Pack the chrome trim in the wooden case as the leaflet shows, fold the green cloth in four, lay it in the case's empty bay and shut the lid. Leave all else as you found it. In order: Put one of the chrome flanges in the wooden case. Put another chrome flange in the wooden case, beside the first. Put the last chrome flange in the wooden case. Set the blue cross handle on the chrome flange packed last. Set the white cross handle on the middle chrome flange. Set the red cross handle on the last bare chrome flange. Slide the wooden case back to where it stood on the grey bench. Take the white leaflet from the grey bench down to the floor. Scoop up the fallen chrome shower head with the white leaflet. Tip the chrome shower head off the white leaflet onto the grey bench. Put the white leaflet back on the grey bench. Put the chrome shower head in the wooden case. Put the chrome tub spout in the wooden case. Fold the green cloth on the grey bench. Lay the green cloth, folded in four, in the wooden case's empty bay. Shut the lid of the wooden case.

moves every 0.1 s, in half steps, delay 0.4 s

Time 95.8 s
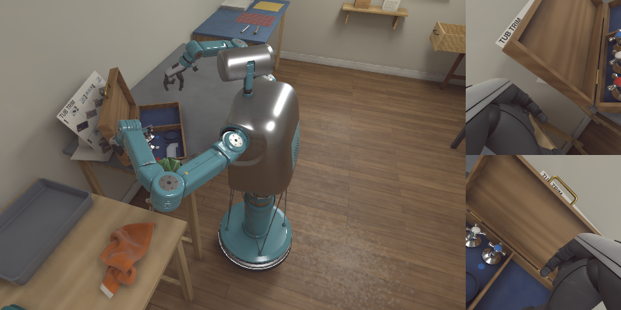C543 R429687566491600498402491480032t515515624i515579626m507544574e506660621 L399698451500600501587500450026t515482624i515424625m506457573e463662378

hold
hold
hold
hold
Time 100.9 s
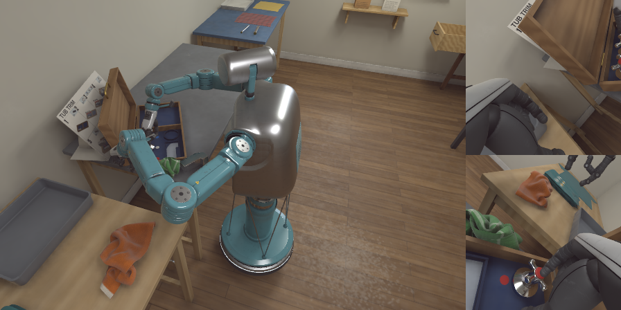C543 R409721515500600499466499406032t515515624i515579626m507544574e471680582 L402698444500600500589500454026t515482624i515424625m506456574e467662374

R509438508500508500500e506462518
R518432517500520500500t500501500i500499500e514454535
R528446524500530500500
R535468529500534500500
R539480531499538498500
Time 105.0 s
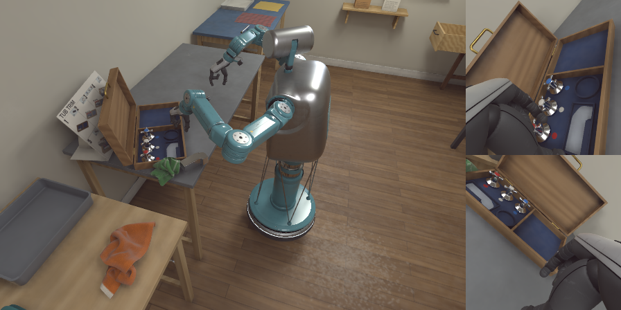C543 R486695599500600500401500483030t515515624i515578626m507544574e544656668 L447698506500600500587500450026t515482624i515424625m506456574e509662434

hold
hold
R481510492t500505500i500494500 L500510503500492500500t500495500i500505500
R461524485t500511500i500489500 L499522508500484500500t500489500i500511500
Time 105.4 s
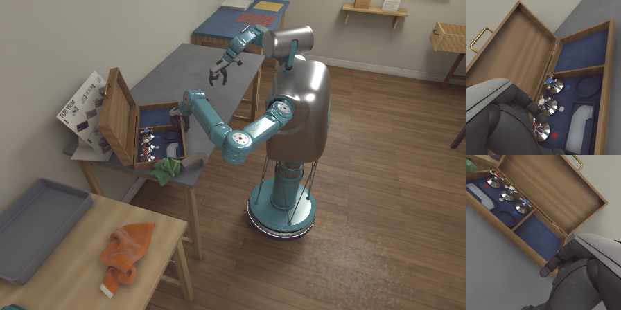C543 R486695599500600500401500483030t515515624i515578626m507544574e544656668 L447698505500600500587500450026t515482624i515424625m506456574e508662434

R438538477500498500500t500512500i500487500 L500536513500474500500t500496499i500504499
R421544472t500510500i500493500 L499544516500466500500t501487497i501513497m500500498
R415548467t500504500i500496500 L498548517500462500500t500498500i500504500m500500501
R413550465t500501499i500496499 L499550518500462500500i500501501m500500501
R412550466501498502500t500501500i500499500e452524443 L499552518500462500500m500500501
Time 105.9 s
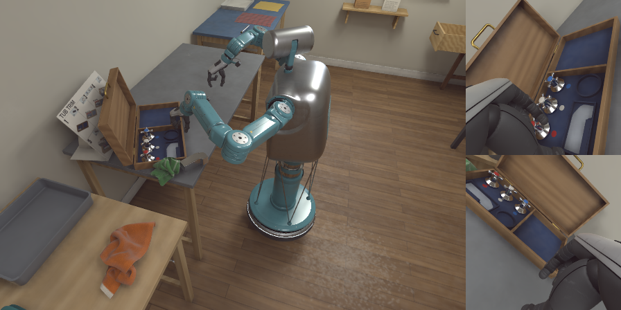C543 R480698597501600500402500483020t515522625i515571626m507544574e539658664 L447701507500600500590500457016t515475624i515431626m506456574e507662435

R412550466e456522438 L499552518500460500500t501490497i501511497m500500498
R412550466498498501500 L498552517500460500500t500499500i499501500m500500499
R413550468498498501500 L498550517501462502500t501494499i501506499
R413552468 L499552516500466500500t499504502i499495502m500500501
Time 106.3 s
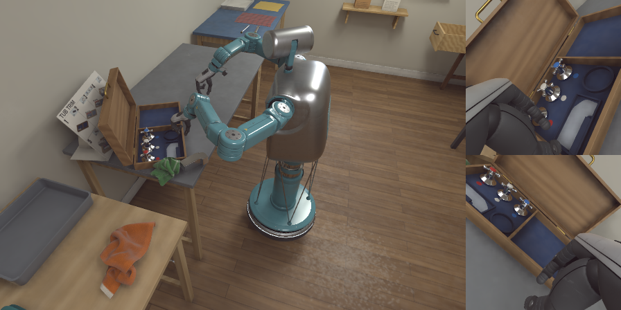C543 R462708590501600500402501482010t515528624i515564625m507544574e528664653 L447711510500600500599500483011t515472624i516435625m506456574e501662440

R417552467500498503500 L500552513500474500500t500503501e471506535
R439556476 L500554507500486500500i499496501
R466558488 L500550503
R486554495 L500542500500498500500
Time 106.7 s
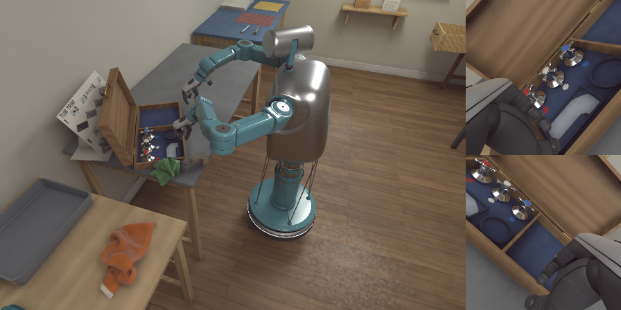C543 R444719583501600500402501480010t515529625i515565626m507544574e519671637 L446722514500600500599500511003t515467623i516440624m506456573e493663448

R496546498 L500532500
R500538500 L500526500
R500530500 L500522500
R500522500 L500518500
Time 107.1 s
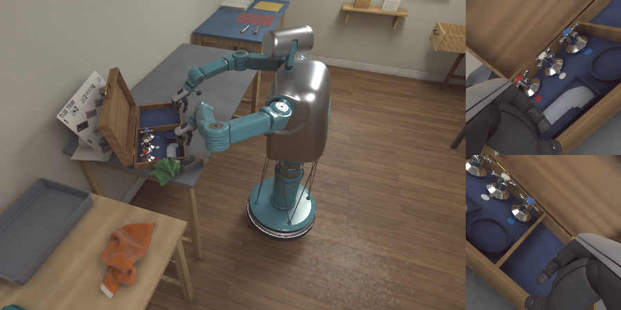C543 R433730579501600500402501479010t515529625i515565626m507544574e516678627 L446733515500600500598500520009t515470624i515436626m506456574e490666452

R500514500 L500512500
R500508500 L500508500
hold
R500500500 L500500500
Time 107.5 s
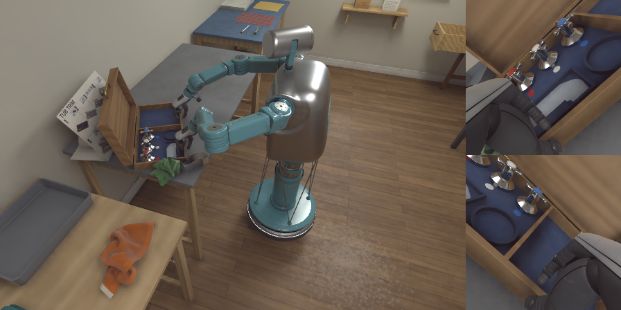C543 R433738579500600500402500479010t515529625i515565626m507544574e516682626 L446738515500600500598500521009t515470624i515436626m506456574e490668452

Rt500503500i501495500 Lt500497500i501504500
Rt500505500i501493500 Lt500495500i501506500
Rt500505500i501493500 Li501506500
Rt500505500i501493500 Lt500496500i501506500
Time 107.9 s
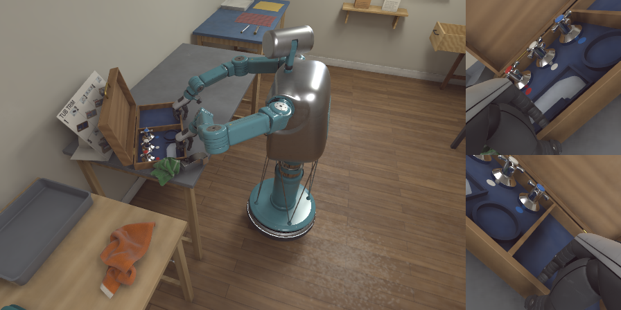C543 R433739579500600500402500479010t515529625i515565626m507544574e516683626 L446740515500600500598500521009t515470624i515436626m506456574e489669453

Rt500505500i500498500 Lt500496500i500501499
Rt500505500i500499499 Lt500496500
Rt500505498i501491497 Lt500496500
Rt501515494i503480493m500500498 Lt501492497i502513496m500500499
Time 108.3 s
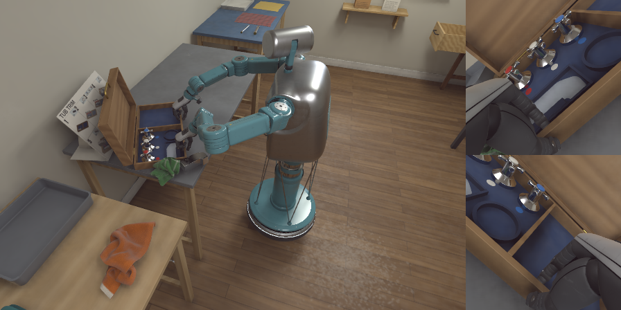C543 R433739579500600500402500479001t515535625i516558626m507544574e516683626 L446739515500600500598500521002t515466624i516441626m506456574e489669452

Rt502524489i505470487m500500497 Lt502482493i504524492m500500497
Rt503527488i506469485m500500497 Lt503474488i506531486
Rm500500497 Li506529486m500500497
Rm500500497 Lt503473488m500500497
Rm500500497 Lm500500497
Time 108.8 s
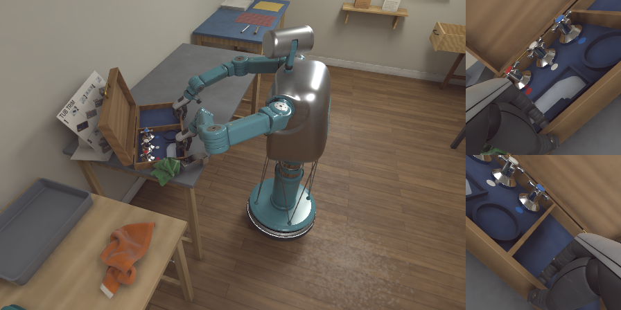C543 R433739579500600500402500479000t515537624i516556626m507544573e516683626 L446739515500600500598500521000t516463624i516442625m506456574e489669452

Rm500500497 Lm500500497
hold
Rm500500497 Lm500500497
hold
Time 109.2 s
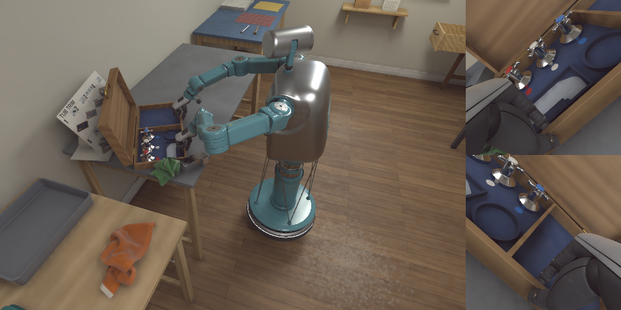C543 R433739579500600500402500480000t515537624i516556626m507544569e516683626 L446739515500600500598500521000t515462624i516444626m506456569e489669452

Rm500500497
Lm500500497
R505500504 L502500503500502500500
R508500507500502500500m500501499e501492512 L504500509
R511500514 L507500512500502500500
R516500521502504499500 L509500518500504500500
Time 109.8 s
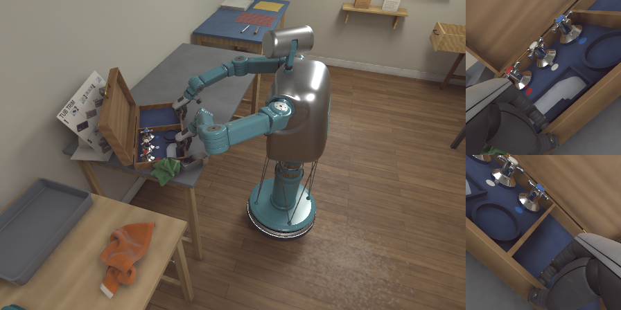C543 R433739579500600500402500480000t515537624i516556626m507544564e516683626 L446739515500600500598500521000t515462624i516444626m507456565e489669452

R521500527502504499500 L509500526500506500500
R525500533502506499500 L509500531500506500500e487494520
R529500538500508500500 L508500534500506500500e485492524
R533500543499508498500 L512500539500508500500
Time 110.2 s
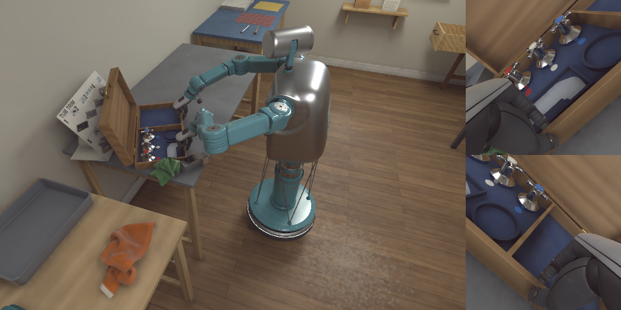C543 R434739580499600500402499481000t516538624i516557626m507545563e516681629 L447739517500600500598500519000t515463624i516444626m507456563e489669453

R538500547500508497500 L513500543500510500500
R539500548502510499500 L514500545501510502500
R540500550502510499500e526490551 L512500546501510502500
R540500550500510497500e527488549 L513500548500510500500
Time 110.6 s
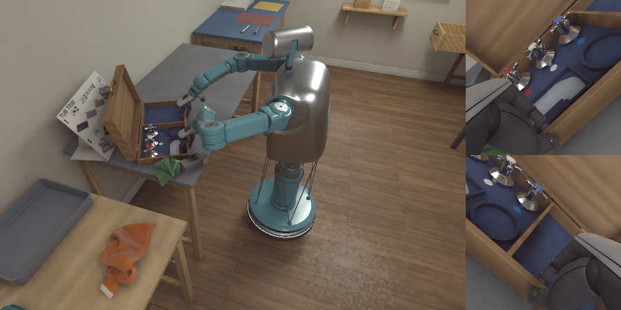C543 R439739587499600499401499486000t516538624i516557626m507545563e519681638 L449739523500600500599500515000t515463624i516445625m507456563e486668458

R540500550500510497500 L513500548500510500500
R541500547500510500500 L514500545501510502500
R539500545500508500500 L514500545501510502500
R541500547500508497500 L514500545500510500500e488496537
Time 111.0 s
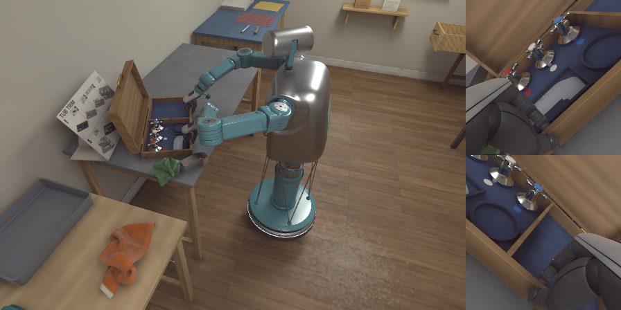C543 R447739596499600500400499492000t516538624i516557626m507545563e525680648 L453739532500600500600500508000t515463624i516445625m507456563e483668464

R541500547500510497500 L512500546502510499500
R541500547500510497500 L512500546501510502500
R541500544502510499500 L512500546501508502500
R541500544502510499500 L512500546500508500500
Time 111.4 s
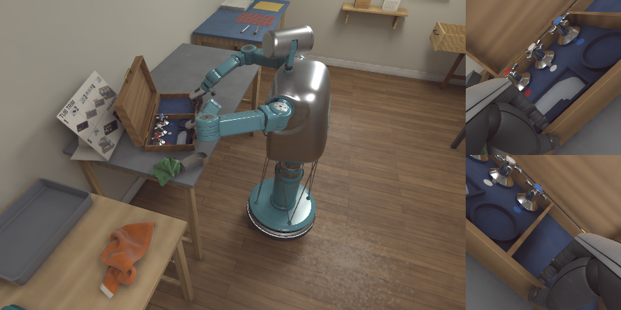C543 R454739605499600500400499498000t516538624i516557626m507545563e531680657 L456739540500600500600500501000t515463624i516445625m507456563e480668471

R541500544500510497500e535492533 L512500546500510500500
R540500543499510498500e537490532 L514500545501510502500
R540500543500510500500 L514500545501510502500
R541500541502510499500 L514500545500510500500e495496539
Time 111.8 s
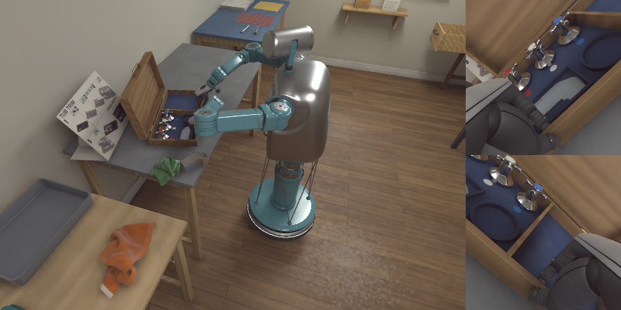C543 R462739614499600500400499506000t516538624i516557626m507545563e538680665 L459739549500600500600500495000t515463624i516445625m507456563e478669478

R541500541500510497500 L512500546500510500500
R541500541500508497500 L512500546503510500500t503472487i505526487m500499500
R541500541500508497500 L514500545503510500500
R542500539499510498500 L514500545501510502500
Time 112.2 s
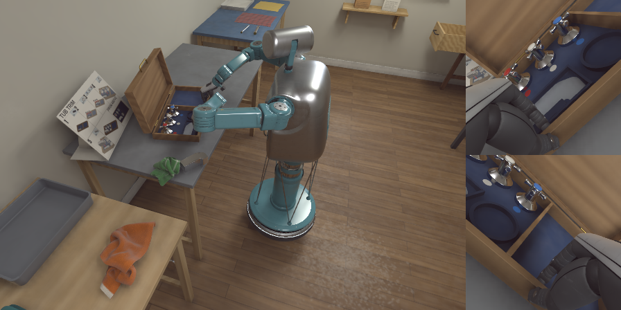C543 R469739622499600500401499513000t516538624i516557626m507545563e546679671 L462739557500600499599500488000t515463624i516445625m507456563e477668485

R542500539500510500500 L514500545500510500500
R540500540502510499500 L514500545500510500500
R542500539500510497500 L512500546501510502500e501498537
R541500537499510498500 L512500546501510502500e502496539
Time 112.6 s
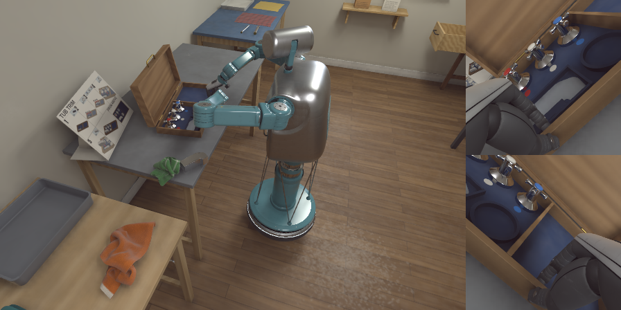C543 R477739630499600500402499519000t516538624i516557626m507545563e554679676 L465739566500600500598500481000t515464624i516445625m507455563e476669492

R541500537499510498500 L512500546501508502500
R541500537500510497500 L514500545501510502500
R541500537500510497500 L514500545501510502500
R540500533502508499500e545490513 L513500543500510500500
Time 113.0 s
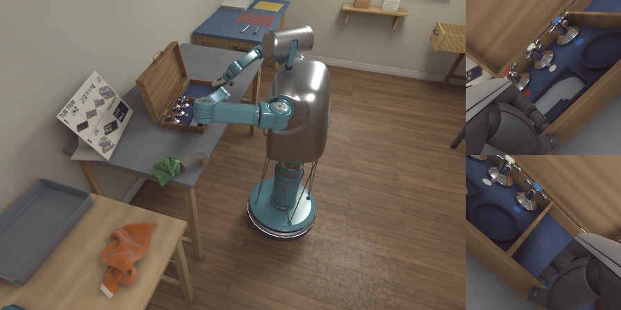C543 R485739638499600500403499526000t516538624i516557626m507545563e563679680 L469739574500600500597500474000t515464624i516446625m507455563e477669500

R536500531500508500500 L510500540500508500500
R532500526499508498500 L509500536501508502500
R528500524500506497500 L507500530503506500500
R524500519500504497500 L507500525503506500500
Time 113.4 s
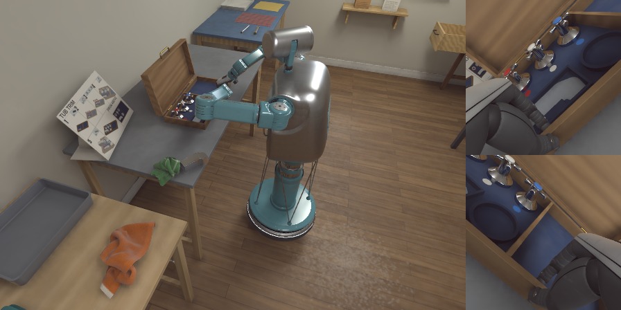C543 R492739645499600500405499532000t516538624i516557626m507545563e572678683 L472739583500600499595500468000t515464624i516446625m507455563e477670507

R519500516499504498500 L506500521
R516500511500504500500 L503500518500504500500
R513500508
L499500508
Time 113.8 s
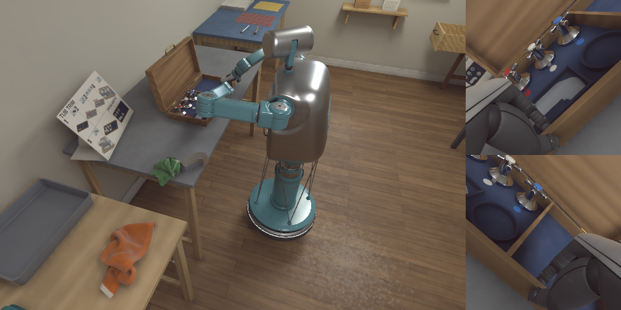C543 R497739649500600500407499536000t516538624i516557626m507545563e578677684 L474739588500600500593500464000t515464624i516446625m507455563e478671511

R507500502
hold
hold
R500500500500500500500 L500500500500500500500
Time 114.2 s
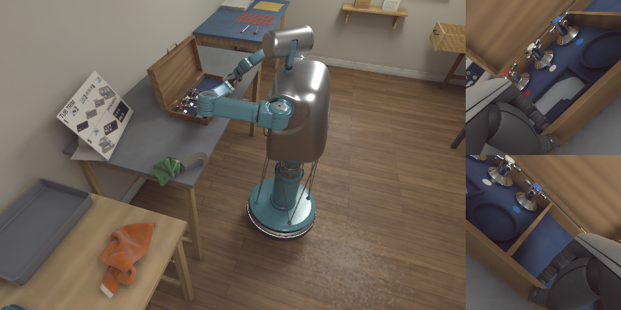C543 R498739651499600500407499538000t516538624i516557626m507545563e580677684 L475739590501600500593499462000t516464624i516446625m507455563e478671513

Lt503471486i505525488
hold
hold
R500500500 L500500500
hold
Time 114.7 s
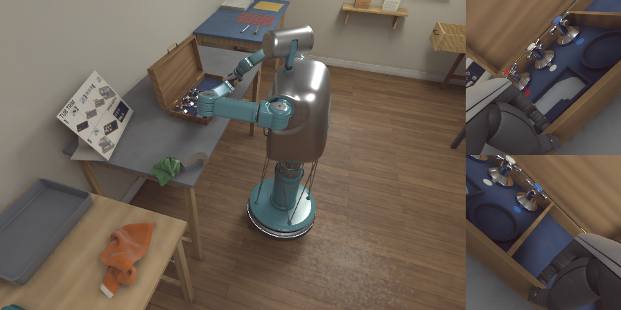C543 R499739651499600500407499538000t515538624i516556626m507545563e580677684 L475739590501600500593499462000t516463624i516445626m507455563e478671513

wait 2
Rt503524489 Lt502473488i505525488
Rt501512496i502485495 Lt501486495i502513495
Rt500501500i500501500 Lt500501500i500499500
Rt500499500
Ri500502500 Lt500501500i500499500
Rt500499500i500502500 Lt500501500i500498500
Rt501497500i500503500 Lt500503500i499497500
Rt500492500i499508499m500501503 Lt500507500i499492499m500500503
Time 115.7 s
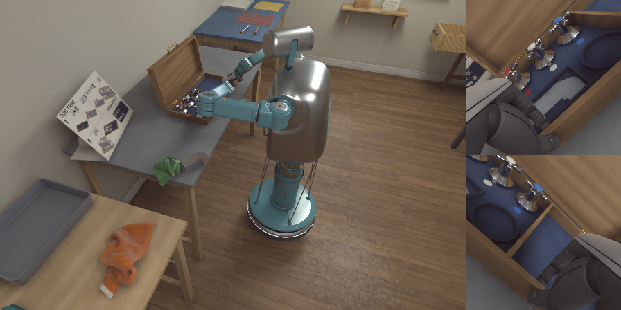C543 R498739651499600500407499538001t515536625i516558627m507545563e580677684 L475739590500600500593500462001t516465624i516443626m507455563e478671513

Ri499506499m500500505 Lt500506500i499494500m500502507
Rt499497500i499503499m500497506 Lt500502500i500496500m500501504
Rm499498506 Lm500502505
R500496500t500501500m499501504 L498488501m500501504
R503492500499500498500m500501504 L497470502501500502500
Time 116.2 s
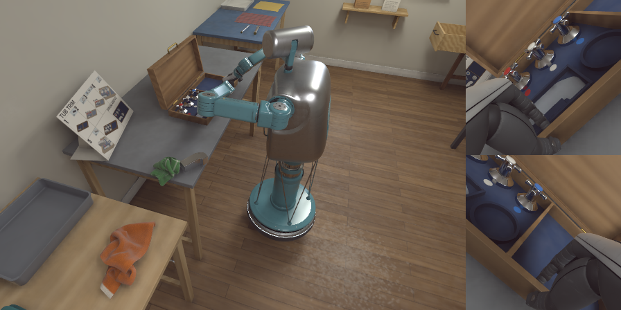C543 R498739651499600500407499538009t515531625i516563626m507545565e580677684 L475739590501600500593499462008t516470624i515438625m507455565e478671513

R504486499 L496446498m500500502
R503484500m500500502 L496426491501498502500t500501500m500499502
R500478500m500500501 L488420471500494503500t500506500i500494500e499450468
R500474500 L481426444501488504500t500512500i500489500e499450448
